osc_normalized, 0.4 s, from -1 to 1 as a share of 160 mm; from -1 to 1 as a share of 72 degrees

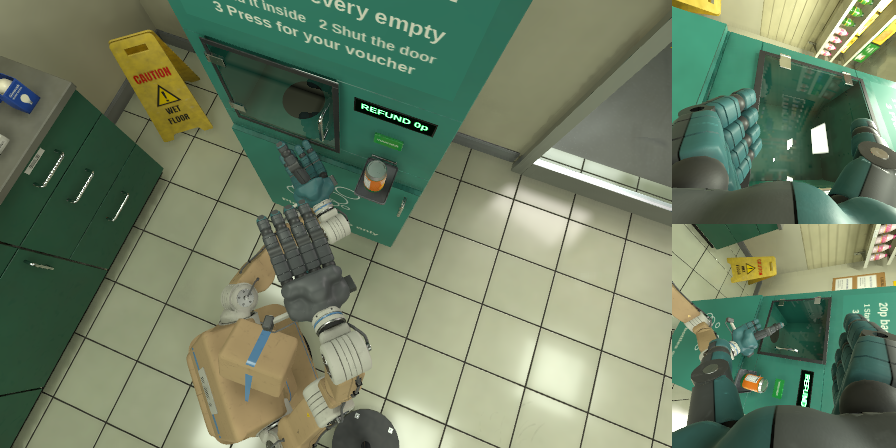R 423 204 1259, -6 92 -38, 11 39 92, 156, tips 0 -96 181, 43 94 183, 14 94 183, -14 94 183, -43 94 183. L 517 540 996, -11 98 18, -24 -20 95, 135, tips 0 110 170, 43 -50 187, 14 -50 187, -14 -50 187, -43 -50 187. Camera 455 3 2077, 9 25 -97, 92 -39 -2

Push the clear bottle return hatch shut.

[0.009, 0.015, -0.005, 0.000, -0.005, -0.001, -1.00, 0.000, 0.000, 0.000, 0.000, 0.000, 0.000, 0.000, 0.000, 0.000, 0.000, 0.000, 0.000, 0.000, 0.000, 0.000, -0.291, -0.260, -0.004, 0.003, -0.026, 0.027, -1.00, 0.000, 0.058, 0.002, 0.000, -0.077, -0.003, 0.000, -0.077, -0.003, 0.000, -0.077, -0.003, 0.000, -0.024, 0.010]
